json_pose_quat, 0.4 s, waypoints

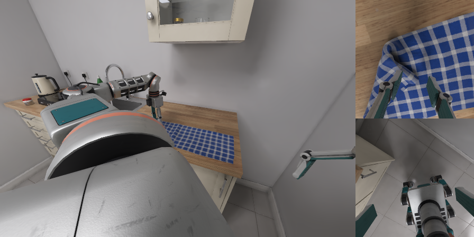R 417 44 1132, 0 0 -100, 0 -100 0, 144. L 240 761 969, 1 0 -100, 29 -96 0, 51. Camera 87 82 1393, 35 78 -51, 91 -41 0
{"right": {"position": [0.417, 0.044, 1.132], "rotation": [0.000, -1.000, 0.000, 0.001], "gripper": 0.144}, "left": {"position": [0.240, 0.761, 0.969], "rotation": [0.000, -0.989, -0.146, -0.003], "gripper": 0.051}}

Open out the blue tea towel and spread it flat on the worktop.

{"right": {"position": [0.416, 0.044, 1.132]}, "left": {"position": [0.229, 0.761, 0.936], "rotation": [0.000, -0.994, -0.110, 0.002]}}
